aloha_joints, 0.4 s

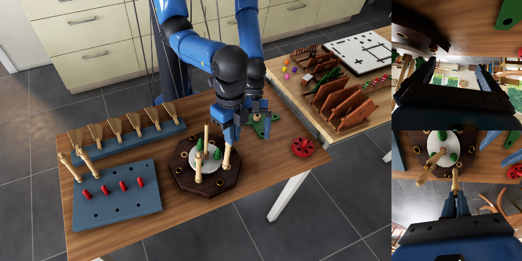R joints 23 18 96 2 -104 -11, 539 -399 950, 18 -4 -98, 20 98 0, 9. L joints -44 27 42 16 -19 -18, 529 -252 805, 48 -60 -64, 77 63 -1, 94. Torso joints 743. Base. Camera 742 -764 1512, -41 45 -79, 74 67 -1
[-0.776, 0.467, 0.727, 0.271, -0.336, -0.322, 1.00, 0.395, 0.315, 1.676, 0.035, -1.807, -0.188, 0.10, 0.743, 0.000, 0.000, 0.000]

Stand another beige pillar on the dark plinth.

[-0.776, 0.467, 0.728, 0.272, -0.337, -0.323, 1.00, 0.360, 0.288, 1.691, 0.037, -1.801, -0.162, 0.00, 0.743, 0.000, 0.000, 0.000]
